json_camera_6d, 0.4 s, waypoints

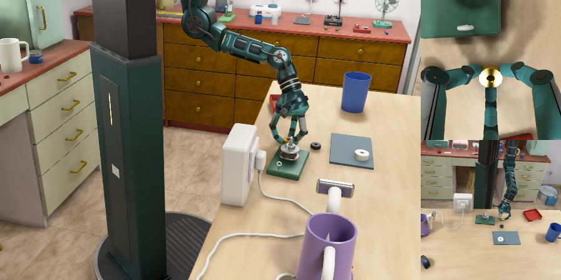R 239 -5 1385, -2 89 46, -58 -38 72, 32, tips 0 -24 152, 20 12 152, -21 12 152. Base. Camera 638, 2 -89 -46
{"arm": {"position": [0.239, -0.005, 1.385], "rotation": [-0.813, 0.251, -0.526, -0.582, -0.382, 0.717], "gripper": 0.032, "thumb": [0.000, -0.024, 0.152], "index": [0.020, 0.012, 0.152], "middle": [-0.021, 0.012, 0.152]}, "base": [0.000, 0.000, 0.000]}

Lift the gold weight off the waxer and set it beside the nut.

{"arm": {"position": [0.239, -0.005, 1.386], "rotation": [-0.813, 0.252, -0.526, -0.582, -0.382, 0.718], "gripper": 0.031, "thumb": [0.000, -0.024, 0.152], "index": [0.021, 0.012, 0.153], "middle": [-0.022, 0.013, 0.152]}, "base": [0.000, 0.000, 0.000]}
